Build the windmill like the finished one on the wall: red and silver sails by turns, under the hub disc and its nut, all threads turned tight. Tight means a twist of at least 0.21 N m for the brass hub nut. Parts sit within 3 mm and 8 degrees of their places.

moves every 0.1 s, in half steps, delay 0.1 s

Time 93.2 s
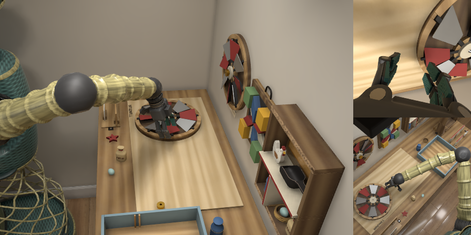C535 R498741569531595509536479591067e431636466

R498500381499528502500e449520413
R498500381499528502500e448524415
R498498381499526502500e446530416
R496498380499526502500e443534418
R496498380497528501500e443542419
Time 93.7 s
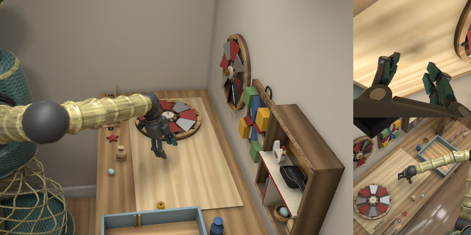C535 R497741536531595503558478579067e415645441

R498498381498528499500e440548421
R498500381499526502500e439554425
R497500379499526504500e440560429
R498504381500528513500e450562441
R496510387501526523500e465562454
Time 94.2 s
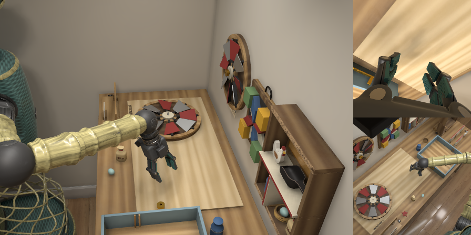C535 R496742503527596497576480561067e399663420

R496518406502522530500e484572465
R496522425504518533500e501574477
R497530446503512528500e510560489
R498530468502508520500e510540495
R498524487501504511500e509524499
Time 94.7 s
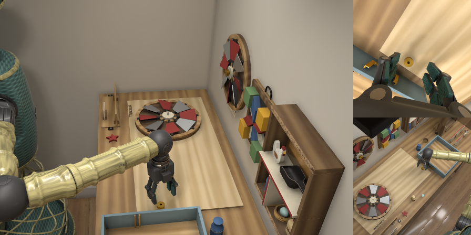C535 R495749485502600500587498549067e398681413

R499514497e506516500
R499506502e501510498
Re502504501
hold
hold
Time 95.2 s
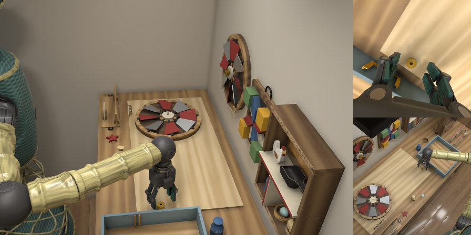C535 R495752484500600500587500549067e398683413

R496512501500500500474e499524496
R494526498e497542491
R497532495e501530496
R501528496
R499516502
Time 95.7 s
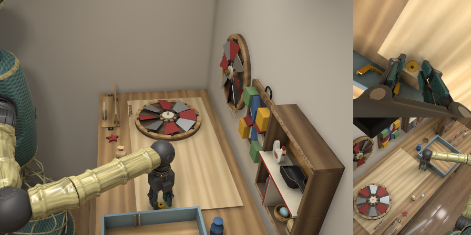C535 R494758483500600500587500549041e398688412

R496506505
R498500506
hold
hold
hold
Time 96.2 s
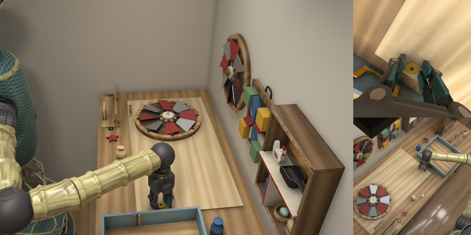C535 R494758484500600500587500549041e399688413

R498502499500500500481
hold
R501502496
hold
hold
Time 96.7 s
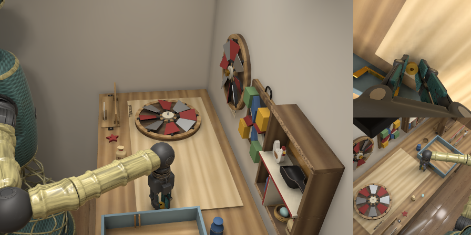C535 R494759484500600500587500549028e398689412

hold
R499482504e499510497
R499462504e499512497
R501444511498496493500e495506496
R502436524494490485500e497506497
